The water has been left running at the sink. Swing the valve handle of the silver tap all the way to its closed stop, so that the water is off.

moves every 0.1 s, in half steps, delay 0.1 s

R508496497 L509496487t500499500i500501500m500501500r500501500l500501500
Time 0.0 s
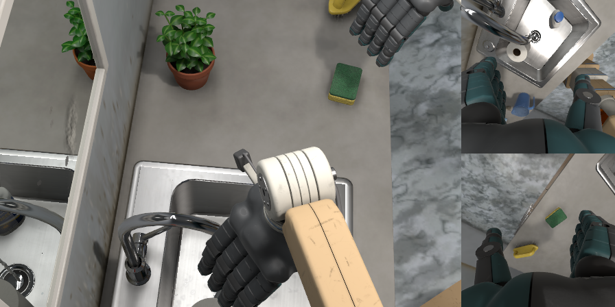C564 R593758451500600500415500448156t500404681i543593684m514593684r486593684l457593684e661712405 L521736324500600499585501552156t500597680i543407683m514407683r486407683l457407683e553662247

L512486499504498500500t500494500i500506500m500506500r500506500l500506500e504486504
L517472514510494499500t500488500i500512500m500512500r500512500l500512500e509474507
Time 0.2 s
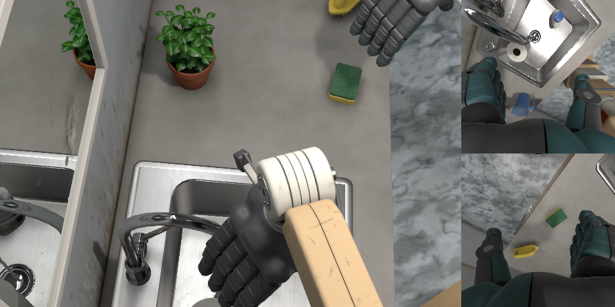C564 R593758451500600500415501448156t500404681i543593684m514593684r486593684l457593684e660712405 L521736325500600500585500553156t500595681i543408684m514408684r486408684l457408684e554661247

L521456532518490496500t500488500i500512500m500512500r500512500l500512500e511470507
L524446548524488496500t500490500i500511500m500511500r500511500l500511500
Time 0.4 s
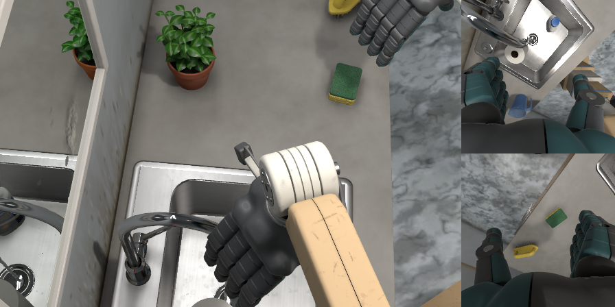C564 R593758451501600500415501448156t500404681i543593684m514593684r486593684l457593684e661711405 L523731329501600506583496556144t500587681i543417684m514417684r486417684l457417684e555658248

R506498495 L524444562532486495500t500490499i500511500m500511500r500511500l500511500
L523448576537484493500t500490500i500511500m500511500r500511500l500511500
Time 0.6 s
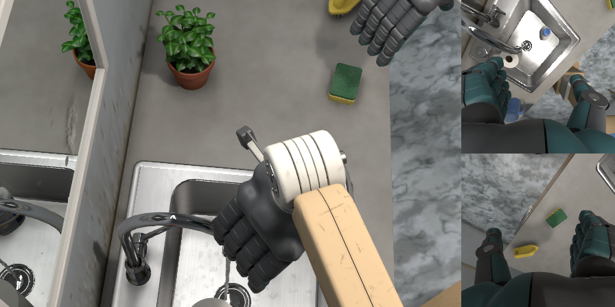C564 R593758451500600500415501448156t500404681i543593684m514593684r486593684l457593684e660711405 L525725337502599517580488559133t500582681i543423684m514423684r486423684l457423684e556655248

L514458585541484492500t500490500i500511500m500511500r500511500l500511500
L504466590545482492500t500490500i500511500m500511500r500511500l500511500
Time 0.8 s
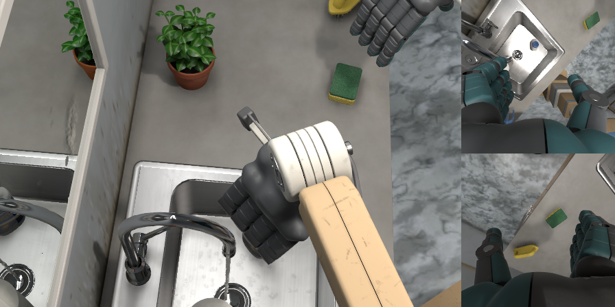C564 R593758451501600500415501448156t500404681i543593684m514593684r486593684l457593684e660711405 L526721347503595531576477561121t500577681i543430684m514430684r486430684l457430684e558650250

L496480593551480491500t500490500i500511500m500511500r500511500l500511500
L486492592555480491500t500490500i500511500m500511500r500511500l500511500
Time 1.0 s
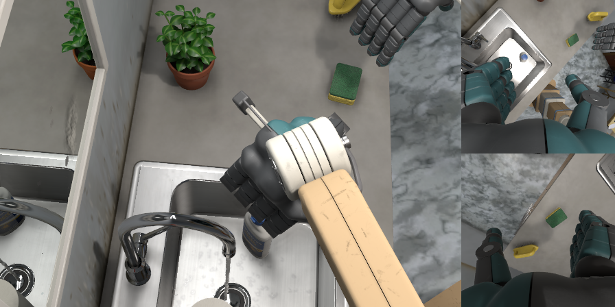C564 R593758451500600500415501448156t500404681i543593684m514593684r486593684l457593684e660711405 L525719362503585553569460560107t500570681i543438684m514438684r486438684l457438684e558649251

L481498576552480493500t500490500i500511500m500511500r500511500l500511500
L481500556546480496500t500490500i500511500m500511500r500511500l500511500
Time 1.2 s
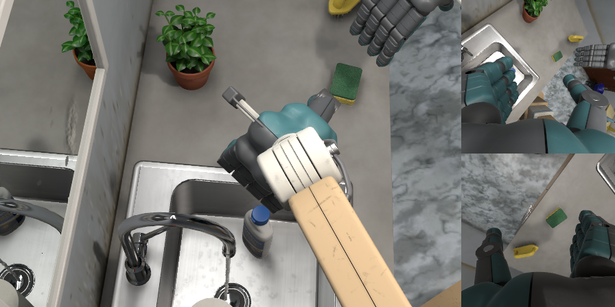C564 R593758451500600500415501448156t500404681i543593684m514593684r486593684l457593684e660711405 L521719371501574567564448557096t500566681i543444684m514444684r486444684l457444684e558649253

L486502543542482496500t500490500i500504500m500504500r500504500l500504500
L490500523532486497500t500490500i500505500m500505500r500505500l500505500
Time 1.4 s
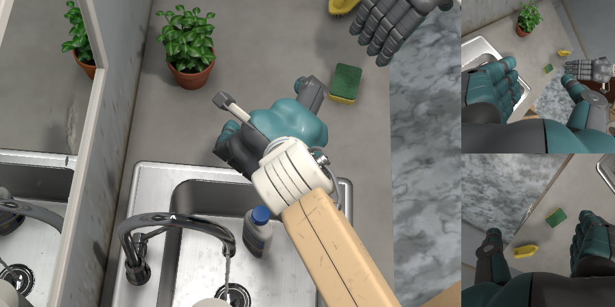C564 R593758451500600500415501448156t500404681i543593684m514593684r486593684l457593684e660712405 L520720375499566575560441553088t500562681i543448684m514448684r486448684l457448684e557651253

L494498505520488500500t500490500i500504500m500504500r500504500l500504500
L500496496514492501500t500498500i500503500m500503500r500503500l500503500
